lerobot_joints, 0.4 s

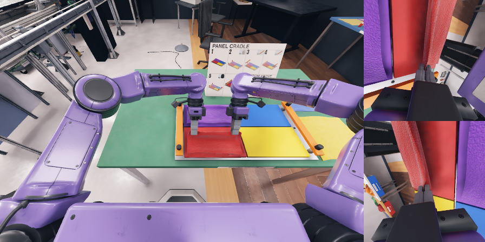R joints 120 43 47 96 -8 -117 -14, 411 -244 75, -58 0 -81, 81 0 -58, 5. L joints 109 -3 59 68 6 -109 -1, 410 -56 75, -58 0 -81, -81 0 58, 6. Torso joints 655. Base. Head 0 54. Camera 123 0 561, 58 0 -81, 0 -100 0
{"right_j1.pos": 119.6, "right_j2.pos": 42.7, "right_j3.pos": 46.7, "right_j4.pos": 95.8, "right_j5.pos": -7.6, "right_j6.pos": -117.2, "right_j7.pos": -13.6, "right_grip.pos": 6, "left_j1.pos": 108.5, "left_j2.pos": -2.8, "left_j3.pos": 58.7, "left_j4.pos": 67.7, "left_j5.pos": 6.3, "left_j6.pos": -109.0, "left_j7.pos": -0.9, "left_grip.pos": 7, "t1.pos": 654.8, "forward.pos": 0.0, "left.pos": 0.0, "turn_left.pos": 0.0, "pan.pos": 0.1, "tilt.pos": 54.3}

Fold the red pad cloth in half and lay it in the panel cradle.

{"right_j1.pos": 115.7, "right_j2.pos": 38.5, "right_j3.pos": 46.5, "right_j4.pos": 88.7, "right_j5.pos": -4.8, "right_j6.pos": -119.2, "right_j7.pos": -15.8, "right_grip.pos": 4, "left_j1.pos": 104.0, "left_j2.pos": -5.9, "left_j3.pos": 57.4, "left_j4.pos": 58.7, "left_j5.pos": 9.7, "left_j6.pos": -115.0, "left_j7.pos": -1.3, "left_grip.pos": 8, "t1.pos": 654.8, "forward.pos": 0.0, "left.pos": 0.0, "turn_left.pos": 0.0, "pan.pos": 0.1, "tilt.pos": 54.3}
